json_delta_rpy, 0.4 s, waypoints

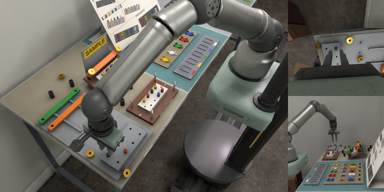R 299 604 75, 0 0 -100, 100 -1 0, 24. Base. Camera 18 841 755, 34 -54 -77, -84 -55 2

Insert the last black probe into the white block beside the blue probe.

{"arm": {"position": {"x": -0.1, "y": 1.1, "z": -35.8}, "rotation": {"roll": 0.2, "pitch": -0.1, "yaw": 0.0}}, "base": {"forward": 0.0, "left": 0.2, "turn_left": 0.0}}
